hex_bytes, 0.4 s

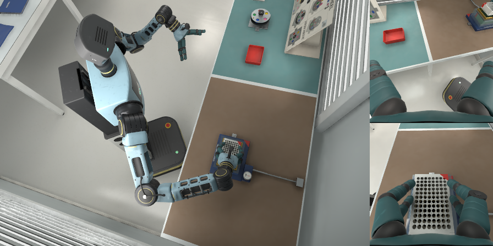R 81 1101 283, 21 67 71, 96 1 -29, 59, tips 19 -38 131, 19 38 131, -19 45 131, -19 -45 131. L -72 1017 818, 62 68 -39, -52 -1 -85, 112, tips 19 95 113, 19 -95 113, -19 -92 115, -19 93 114. Base. Camera 1218, -11 93 36, 99 12 0

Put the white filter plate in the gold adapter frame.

7947F885D7F58057F1785800800800800800800800800800800800800800800800800800800000800800800800800800800800800800800800800800800
